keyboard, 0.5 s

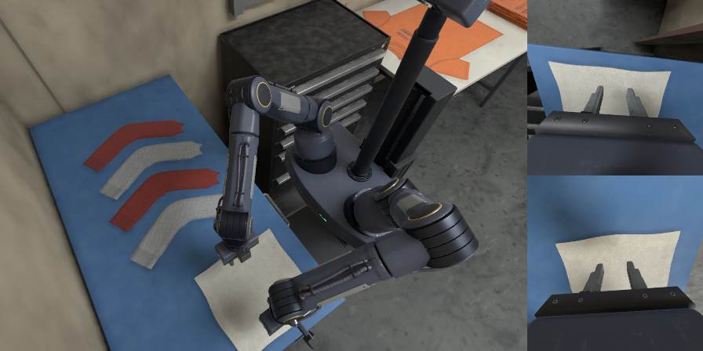R -51 899 310, 0 100 0, 82 0 58, 42. L 66 899 143, 0 100 0, -82 0 -58, 42. Base. Camera 1836, 2 83 55, 100 -2 0

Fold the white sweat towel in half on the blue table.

R> f29 w3 L> d1 f28 w9
